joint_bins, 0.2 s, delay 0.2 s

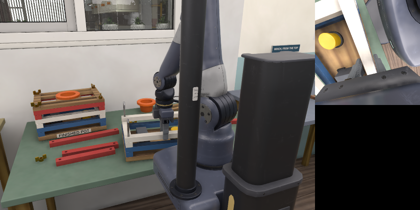R joints -23 16 133 0 31 -58, 263 86 105, 0 0 -100, -99 16 0, 38. Torso joints 499. Base. Camera -546 417 549, 88 -33 -34, -35 -94 0

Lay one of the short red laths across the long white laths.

121 113 112 128 158 134 87 128 128 128 128
